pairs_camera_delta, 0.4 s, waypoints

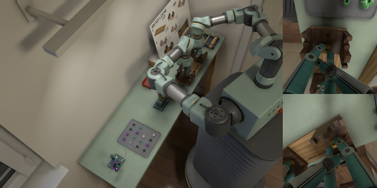R 345 -258 1627, 10 55 83, 99 -3 -10, 30, tips 0 34 129, 13 10 155, -16 9 155. L 262 -133 1556, 11 55 83, -99 9 7, 29, tips 0 -34 130, 13 -14 155, -13 -6 155. Base. Camera 1309, -11 -55 -83

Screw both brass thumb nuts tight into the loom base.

R: position x=+8 y=-5 z=+6 rotation rx=+5.9 ry=+32.3 rz=+48.1 grip=+1 thumb thumb_x=+0 thumb_y=+0 thumb_z=+0 index index_x=-1 index_y=+4 index_z=+0 middle middle_x=+2 middle_y=-1 middle_z=-1 | L: position x=+3 y=-6 z=+7 rotation rx=+6.4 ry=+30.9 rz=+46.0 grip=-5 thumb thumb_x=+0 thumb_y=+0 thumb_z=+0 index index_x=+0 index_y=+3 index_z=+0 middle middle_x=+3 middle_y=-3 middle_z=-1 | base forward=+0 left=+0 turn_left=+0.0
